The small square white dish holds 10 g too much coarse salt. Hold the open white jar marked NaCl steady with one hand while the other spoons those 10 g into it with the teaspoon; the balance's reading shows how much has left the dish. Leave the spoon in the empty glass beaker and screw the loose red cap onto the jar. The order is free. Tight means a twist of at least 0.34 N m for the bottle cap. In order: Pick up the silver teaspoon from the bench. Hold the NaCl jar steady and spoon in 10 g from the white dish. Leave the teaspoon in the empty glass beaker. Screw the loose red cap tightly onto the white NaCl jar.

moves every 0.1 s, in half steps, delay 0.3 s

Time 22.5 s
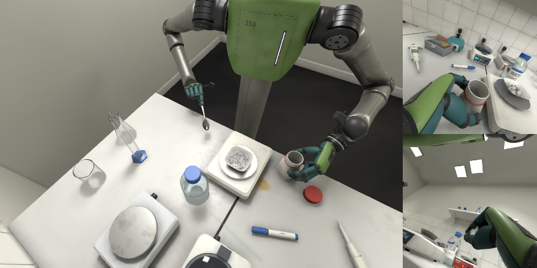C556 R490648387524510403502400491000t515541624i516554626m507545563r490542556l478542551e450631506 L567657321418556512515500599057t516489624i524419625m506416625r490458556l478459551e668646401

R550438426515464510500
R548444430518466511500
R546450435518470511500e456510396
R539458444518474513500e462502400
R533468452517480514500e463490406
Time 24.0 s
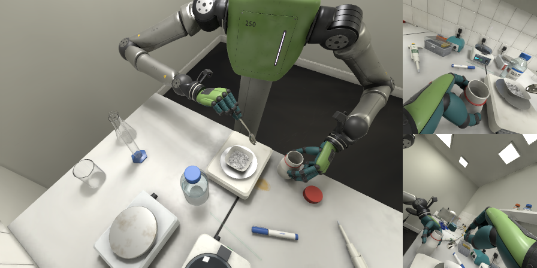C556 R519620347564556448543417464000t515541624i516554626m507545563r490542556l478542551e415616437 L567657321418556512515500599057t516489624i524419625m506416625r490458556l478459551e668646401

R448498476515496515500e493402492
R444500481511498512500e497418504
R453504490508498509500e499446507
R472506495506498506500
R490504499
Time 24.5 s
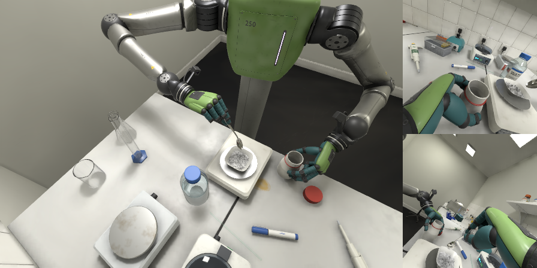C556 R509619341559570460554429456000t515541624i516554626m507545563r490542556l478542551e412590431 L567657321418556512515500599057t516489624i524419625m506416625r490458556l478459551e668646401

hold
hold
hold
R502508499504500500500
R503520496509500500500
R503530494512498498500
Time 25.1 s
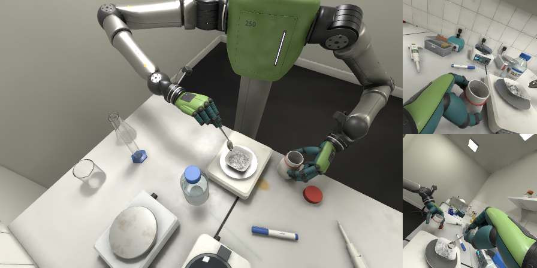C556 R504620340557573463557432454000t515541624i516554626m507545563r490542556l478542551e411582432 L567657321418556512515500599057t516489624i524419625m506416625r490458556l478459551e668646401

R503538494514498497500
R503536496509498495500
R503530498501500493500
R504526495496500489500
R506522494491500484500
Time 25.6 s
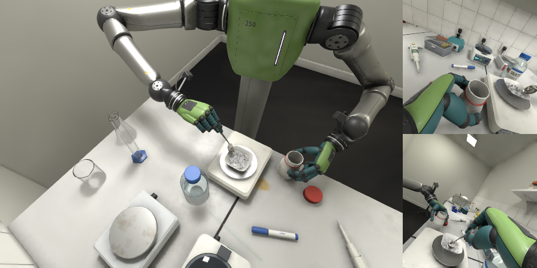C556 R505627339559575471556435448000t515542624i516554626m507545563r490542556l478542551e412582428 L567657321418556512515500599057t516489624i524419625m506416625r490458556l478459551e668646401

R506522494489500481500
R504524495487500477500
R504522495486500476500
R503522496488500475500
R499522498489500476500
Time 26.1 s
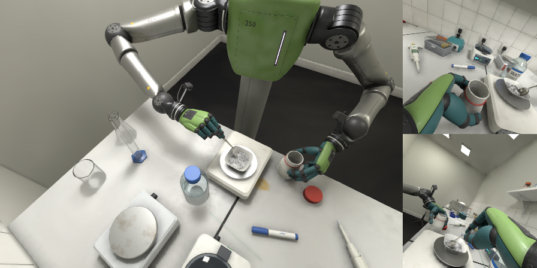C556 R506633338569564466547425453000t515542624i516554626m507545563r490542556l478542551e413597428 L567657321418556512515500599057t516489624i524419625m506416625r490458556l478459551e668646401

R496522500488500479500
R493520504488500479500i502487495r499501500
R491518505490500478500
R490516506491500480500
R489510504489500481500
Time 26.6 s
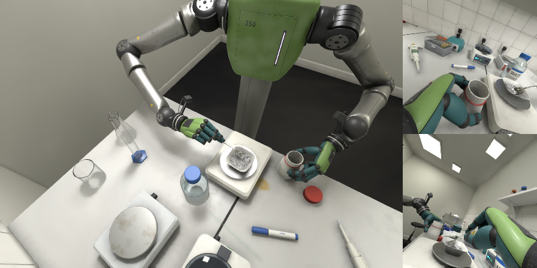C556 R506638337581544460529412462000t515542624i516554626m507545563r490542556l478542551e416614430 L567657321418556512515500599057t516489624i524419625m506416625r490458556l478459551e668646401

R485498506489498481500
R479488507490498478500
R475478505489498476500
R474472503489496476500
R478464501488496475500e504506491
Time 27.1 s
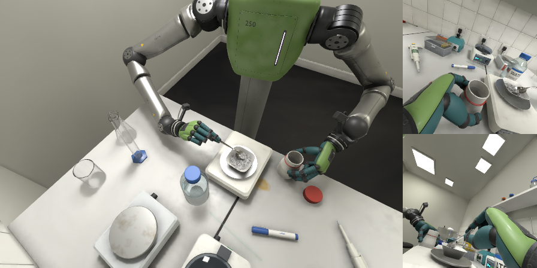C556 R502639339587524457512405471000t515541624i516554626m507545563r489543556l478542551e419622431 L567657321418556512515500599057t516489624i524419625m506416625r490458556l478459551e668646401

R482460501489496476500
R490466499492498482500
R493476499493498488500
R497488499496500493500
hold
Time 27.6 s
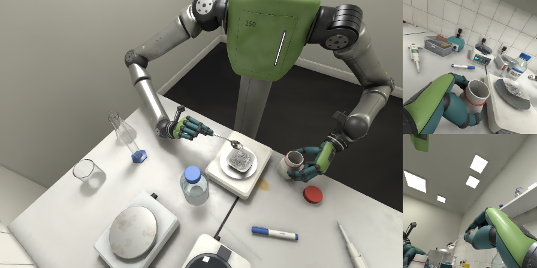C556 R497629339591500459492402482000t515541624i516554626m507545563r489543556l478542551e420625430 L567657321418556512515500599057t516489624i524419625m506416625r490458556l478459551e668646401

hold
hold
hold
hold
hold
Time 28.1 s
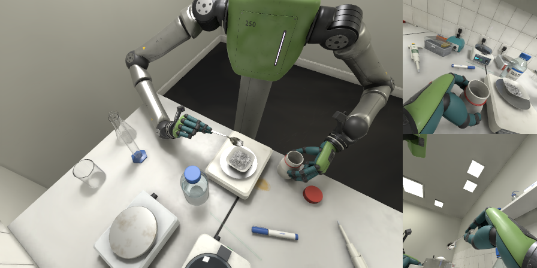C556 R496627339591495459487402484000t515541624i516554626m507545563r489543556l478542551e421626430 L567657321418556512515500599057t516489624i524419625m506416625r490458556l478459551e668646401

R511500499500498500500
R525500495
R543500490498496501500
R557498487497494499500
R567498485497494499500
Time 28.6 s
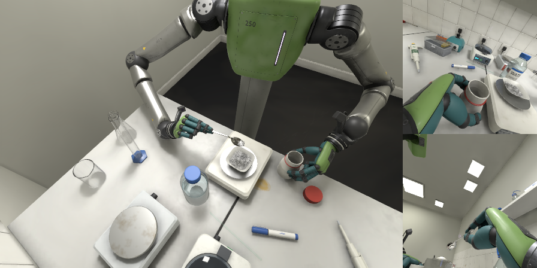C556 R498627339591495460487402483000t515541624i516554626m507545563r489543556l478542551e421626429 L567657321418556512515500599057t516489624i524419625m506416625r490458556l478459551e668646401

R570500486498494501500
R568498487499494503500
R568498487500494504500
R567498488500494504500e522508462
R567498488503496505500t502510497e522506462
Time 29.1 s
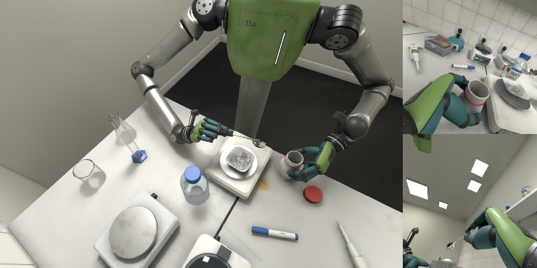C556 R514627335593495465489402485000t515541624i516554626m507545563r489543556l478542551e427632421 L567657321418556512515500599057t516489624i524419625m506416625r490458556l478459551e668646401

R560498489504496507500
R555498492504496511500
R543500490505496518500
R534502490506494524500
R524504489509494529500
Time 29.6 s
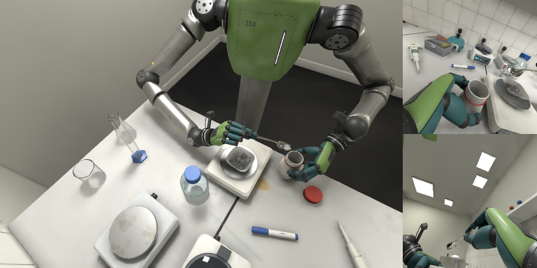C556 R532626332595500469495402482000t515541625i516553626m507545563r489543556l478542551e433634411 L567657321418556512515500599057t516489624i524419625m506416625r490458556l478459551e668646401

R519500489510494534500
R516496488509494536500
R516490488509494536500
R519486489509494536500
R522482490508494535500
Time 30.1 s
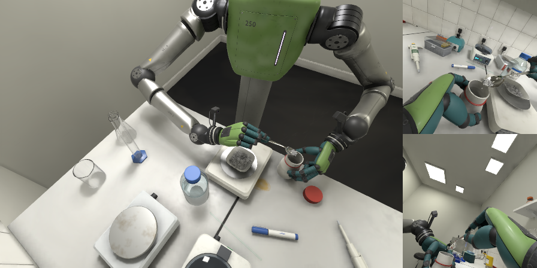C556 R540628330593527475521405475000t515541625i516553626m507545563r489543556l478542551e432626403 L567657321418556512515500599057t516489624i524419625m506416625r490458556l478459551e668646401

R525478488508494535500
R528478489507494537500
R529478491507494537500
R531478490506494536500
R530478488506494536500
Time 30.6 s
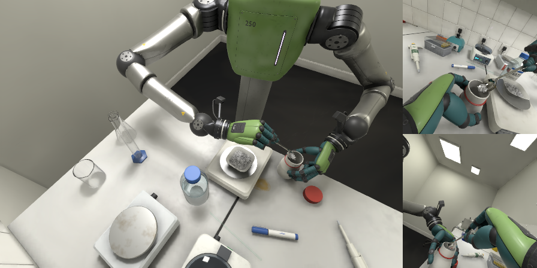C556 R546625327580557484552420470000t515541625i516553626m507545563r489543556l478542551e430603392 L567657321418556512515500599057t516489624i524419625m506416625r490458556l478459551e668646401

R528480489505494534500
R523484492504496528500
R516490496504498519500
R510492497501498511500
R505490497
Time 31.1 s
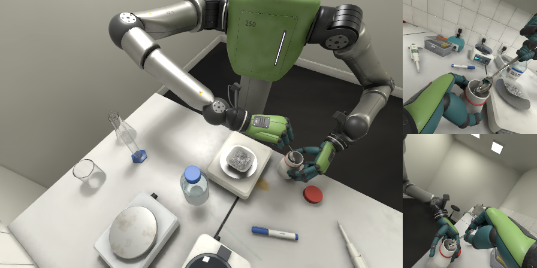C556 R553621325559581492576442470000t515541625i516553626m507545563r489543556l478542551e442569381 L567657321418556512515500599057t516489624i524419625m506416625r490458556l478459551e668646401

R499482498
R491472500501502497500
R475468505500506496500
R454470508499510494500
R426482512498516492500
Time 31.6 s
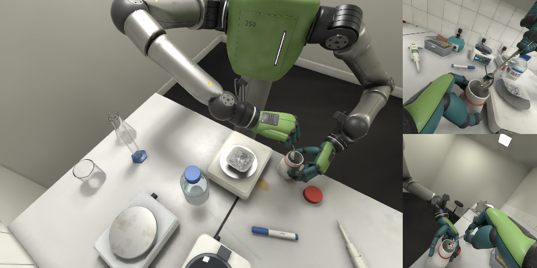C556 R554617324553584494580448470000t515541625i516553626m507545563r489543556l478542551e449558380 L567657321418556512515500599057t516489624i524419625m506416625r490458556l478459551e668646401

R407498518497520490500
R399508520498522492500
R399514520498520492500
R399522520499520494500
R398528518499520494500
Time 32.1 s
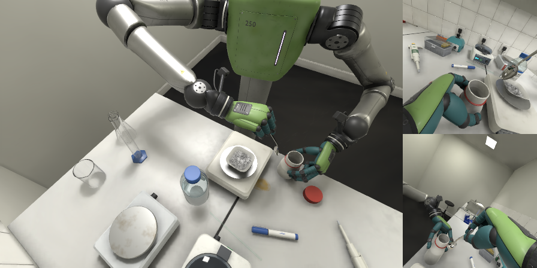C556 R536613327557580485571442460000t515541625i516553626m507545563r489543556l478542551e434560393 L567657321418556512515500599057t516489624i524419625m506416625r490458556l478459551e668646401

R404526517500516496500
R413524517498514497500
R433518512499512498500
R458514507499508498500
R480506502
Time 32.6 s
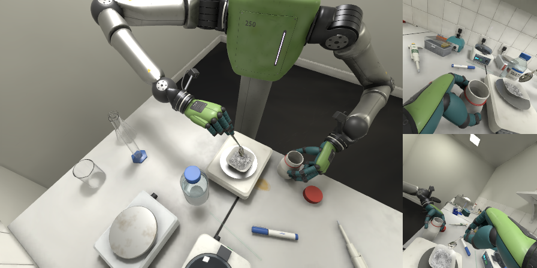C556 R510618331558577473559437450000t515541625i516553626m507545563r489543556l478542551e418570415 L567657321418556512515500599057t516489624i524419625m506416625r490458556l478459551e668646401

R494502501
hold
hold
R499508503
R501518506497500499500
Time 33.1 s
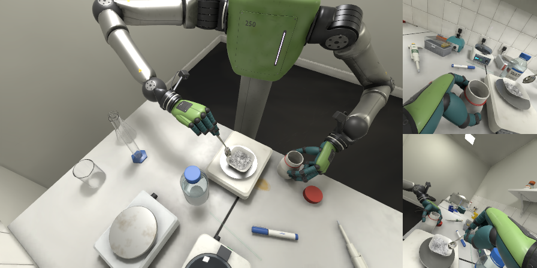C556 R502621333557576469556436447000t515541625i516553626m507545563r489543556l478542551e414574424 L567657321418556512515500599057t516489624i524419625m506416625r490458556l478459551e668646401

R501530511494500497500
R500536512493500495500
R502536508494500494500
R504530503496500493500
R505526497494500490500
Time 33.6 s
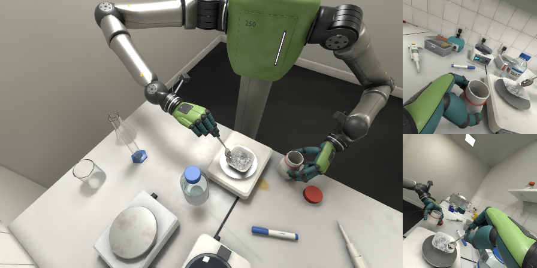C556 R502625334558574467555434449000t515541625i516553626m507545563r489543556l478542551e413578425 L567657321418556512515500599057t516489624i524419625m506416625r490458556l478459551e668646401

R504522495492500486500 Lt499487499i499506500r500499500l500499500
R504522495490500483500
R504520495489500481500e504554500
R506522494488500479500
R506520494487500477500
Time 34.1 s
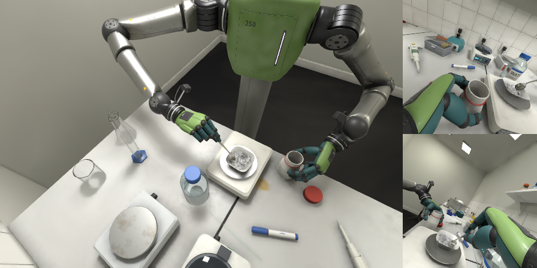C556 R503632334565566463549426453000t515541625i516553626m507545563r489543556l478542551e413592426 L567657321418556512515500599057t515489624i524419625m506416625r490457556l478458551e668646401

R501522497487500477500
R497522499488500479500
R497520502489502481500
R495518503489500481500
R493518504489500481500
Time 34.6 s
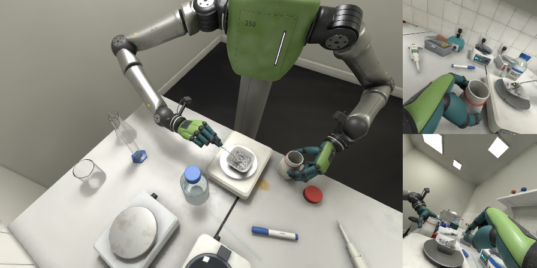C556 R504637333576547456532413463000t515541625i516553626m507545563r489543556l478542551e415607426 L567657321418556512515500599057t515489624i524419626m506416625r490457556l478458551e668646401

R491516505489500481500
R491508508490500483500
R491498508488500484500
R488486511490498483500
R486476512489498481500
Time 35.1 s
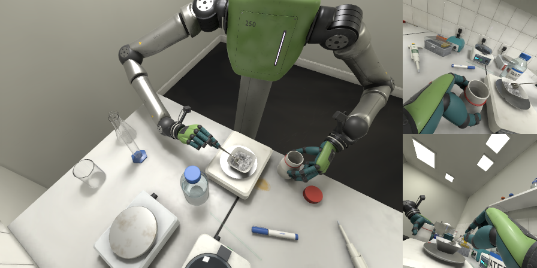C556 R502641334583528452516405472000t515541625i516553626m507545563r489543556l478542551e418617426 L567657321418556512515500599057t515489624i524419626m506416625r490457556l478458551e668646401

R485468513489498481500
R486464512489498481500
R488460511488498479500
R491460508487496477500e503504494
R496468505492496482500
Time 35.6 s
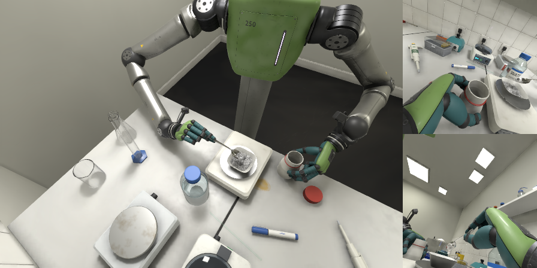C556 R498634337587509451500402481000t515541625i516553626m507545563r489543556l478542551e419621428 L567657321418556512515500599057t515489624i524419626m506416625r490457556l478458551e668646401

R497478502495498487500
hold
R500498500 Lt501487499
hold
hold
